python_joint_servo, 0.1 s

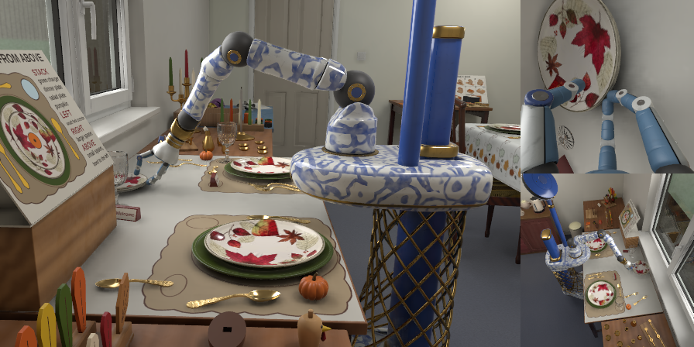R joints 3 67 -31 83 -81 -32 -96, 688 -211 33, 56 -1 -83, -83 2 -56, 25, tips 0 -45 147, 7 5 146, -7 5 147. Torso joints 557. Base. Camera 319 1305 457, 0 -97 -25, -100 0 2
arm.servo_j([0.054, 1.163, -0.538, 1.453, -1.408, -0.554, -1.678])
arm.gripper.move(0.025)
arm.move_thumb(0.000, -0.045, 0.147)
arm.move_index(0.007, 0.005, 0.146)
arm.move_middle(-0.007, 0.005, 0.147)
torso.move(0.557)
base.move(0.000, 0.000, 0.000)

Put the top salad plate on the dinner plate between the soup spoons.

arm.servo_j([0.055, 1.173, -0.541, 1.419, -1.433, -0.553, -1.640])
arm.gripper.move(0.010)
arm.move_index(0.005, 0.003, 0.146)
arm.move_middle(-0.002, -0.001, 0.143)
